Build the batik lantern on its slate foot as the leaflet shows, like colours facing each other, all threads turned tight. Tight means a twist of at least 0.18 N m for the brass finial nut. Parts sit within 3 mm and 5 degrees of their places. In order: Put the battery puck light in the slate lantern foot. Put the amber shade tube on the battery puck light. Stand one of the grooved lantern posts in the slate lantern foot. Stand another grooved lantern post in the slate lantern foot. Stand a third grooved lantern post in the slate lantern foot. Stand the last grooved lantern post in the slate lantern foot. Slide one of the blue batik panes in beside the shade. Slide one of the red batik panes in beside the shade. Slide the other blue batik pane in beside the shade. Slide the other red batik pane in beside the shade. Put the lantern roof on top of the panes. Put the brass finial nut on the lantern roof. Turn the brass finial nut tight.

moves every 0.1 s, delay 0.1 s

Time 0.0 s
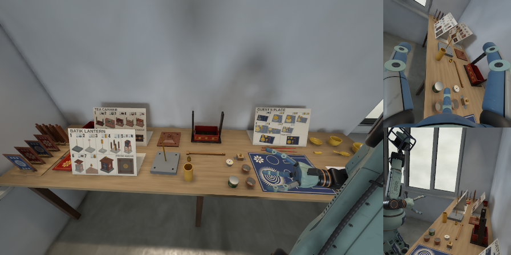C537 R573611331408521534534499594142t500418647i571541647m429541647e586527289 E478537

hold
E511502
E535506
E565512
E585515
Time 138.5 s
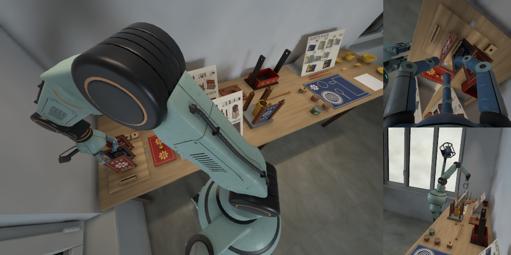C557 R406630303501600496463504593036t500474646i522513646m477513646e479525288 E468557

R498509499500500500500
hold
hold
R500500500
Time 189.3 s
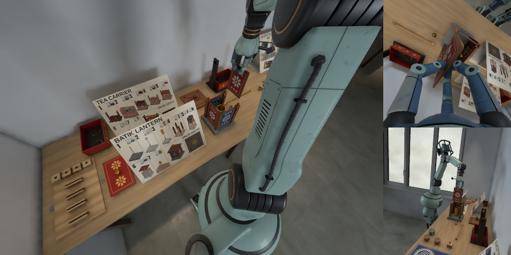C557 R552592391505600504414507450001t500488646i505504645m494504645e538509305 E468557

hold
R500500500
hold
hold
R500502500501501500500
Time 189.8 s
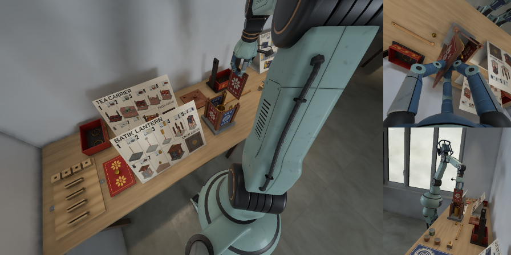C557 R552593391505600504414507450001t500488646i505504645m494504645e538509306 E468557

R500504500
R500505500500501500500
R500505500500501500500
R500505500
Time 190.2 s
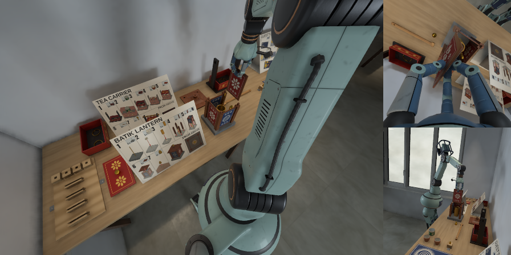C557 R552594391505600505413507451001t500488646i505504645m494504645e538510306 E468557

R500505500
R500505500
R500505500
R500505500
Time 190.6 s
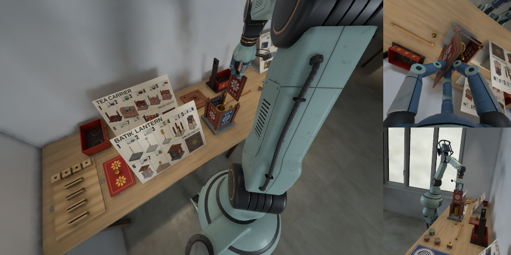C557 R552596392505600505413507452001t500488646i505504645m494504645e538510306 E468557

R500505500
R500505500
R500505500
R500505500
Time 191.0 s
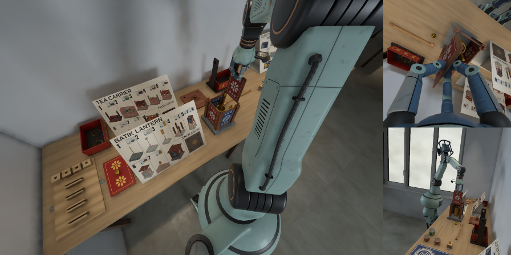C557 R552599392505600505413507452001t500488646i505504645m494504645e538510307 E468557

R500504500
R500504500
R500505500
R500505500
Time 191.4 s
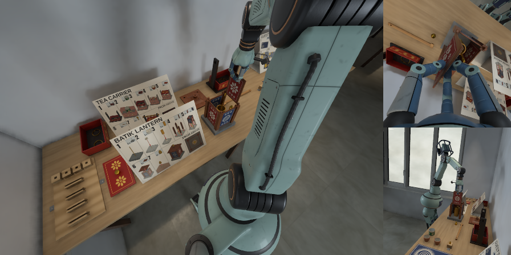C557 R552601392505600505413507452001t500488646i505504645m494504645e538510307 E468557

R500505500
hold
hold
hold
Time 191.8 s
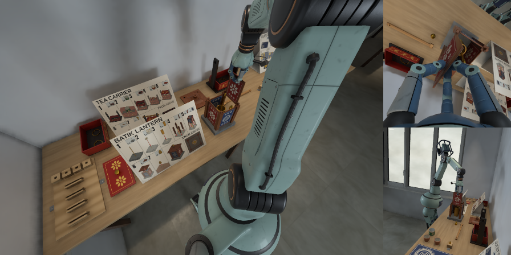C557 R552603392505600505413507452001t500488646i505504645m494504645e538511308 E468557

R500507500
R500515500
R500524500
R500530499
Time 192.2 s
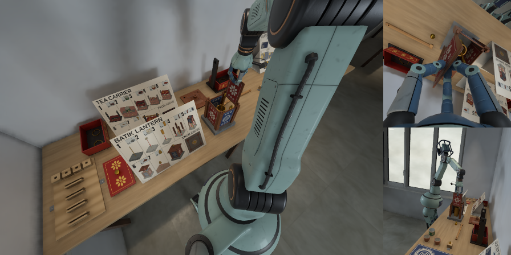C557 R552607392505600505413507452001t500488646i505504645m494504645e538512310 E468557

R500533500
R500534500
R500534500
R500534499
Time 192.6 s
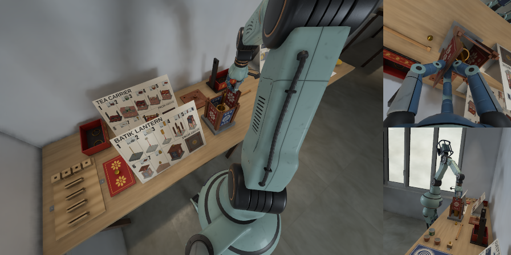C557 R552622392505600505413507452001t500488646i505504645m494504645e539515316 E468557

R500533500
R500533500
R500528500
R500521499
